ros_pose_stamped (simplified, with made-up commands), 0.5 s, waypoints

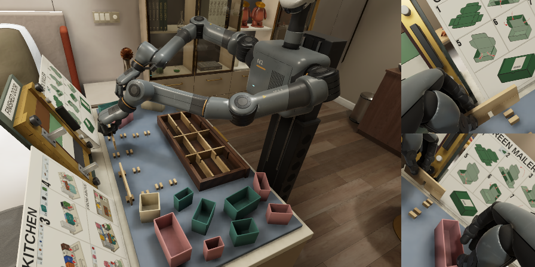R 641 -307 130, 0 1 -100, 100 5 0, 15, tips 16 31 123, 25 63 125, 6 63 124, -13 40 66. L 753 -119 96, 3 -21 -98, -100 7 -4, 0, tips 17 -38 123, 24 -55 125, 6 -54 124, -13 -41 59. Base. Camera 826 705 632, -41 -72 -56, -89 45 7
right_pose: {position: {x: 0.6406, y: -0.3067, z: 0.1297}, orientation: {x: -0.690, y: -0.724, z: -0.002, w: 0.002}}
right_gripper: {position: 0.0149}
right_thumb: {thumb_x: 0.0164, thumb_y: 0.0312, thumb_z: 0.1232}
right_index: {index_x: 0.0249, index_y: 0.0627, index_z: 0.1245}
right_middle: {middle_x: 0.0056, middle_y: 0.0627, middle_z: 0.1244}
right_ring: {ring_x: -0.0131, ring_y: 0.0400, ring_z: 0.0665}
left_pose: {position: {x: 0.7531, y: -0.1189, z: 0.0963}, orientation: {x: 0.677, y: -0.729, z: 0.086, w: 0.063}}
left_gripper: {position: 0.0002}
left_thumb: {thumb_x: 0.0167, thumb_y: -0.0380, thumb_z: 0.1230}
left_index: {index_x: 0.0242, index_y: -0.0551, index_z: 0.1246}
left_middle: {middle_x: 0.0056, middle_y: -0.0543, middle_z: 0.1239}
left_ring: {ring_x: -0.0133, ring_y: -0.0408, ring_z: 0.0595}
base: {forward: 0.0000, left: 0.0000, turn_left: 0.000}

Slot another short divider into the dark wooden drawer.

right_pose: {position: {x: 0.6403, y: -0.3068, z: 0.1298}, orientation: {x: -0.690, y: -0.724, z: -0.002, w: 0.002}}
right_gripper: {position: 0.0152}
right_thumb: {thumb_x: 0.0165, thumb_y: 0.0310, thumb_z: 0.1233}
right_index: {index_x: 0.0245, index_y: 0.0628, index_z: 0.1245}
right_middle: {middle_x: 0.0056, middle_y: 0.0628, middle_z: 0.1244}
right_ring: {ring_x: -0.0133, ring_y: 0.0407, ring_z: 0.0657}
left_pose: {position: {x: 0.7531, y: -0.1186, z: 0.1042}, orientation: {x: 0.677, y: -0.728, z: 0.086, w: 0.063}}
left_gripper: {position: 0.0000}
left_thumb: {thumb_x: 0.0196, thumb_y: -0.0598, thumb_z: 0.1135}
left_index: {index_x: 0.0232, index_y: -0.0423, index_z: 0.1194}
left_middle: {middle_x: 0.0056, middle_y: -0.0442, middle_z: 0.1182}
left_ring: {ring_x: -0.0134, ring_y: -0.0424, ring_z: 0.0564}
